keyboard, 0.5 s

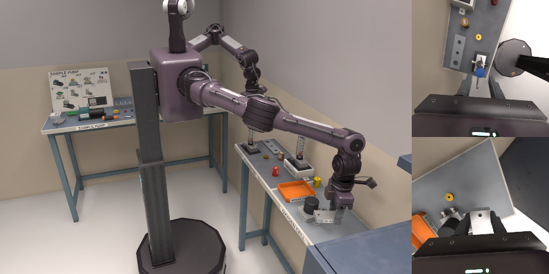R 428 715 772, 1 100 -1, -8 0 -100, 44. L 224 596 1396, 4 100 -7, -90 1 -44, 38. Base. Camera 805, -1 46 89, 100 2 0

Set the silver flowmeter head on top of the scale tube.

R> a40 r43 w101 e12 x6 L> a29 f2 w41 k13 q26 l12 z40
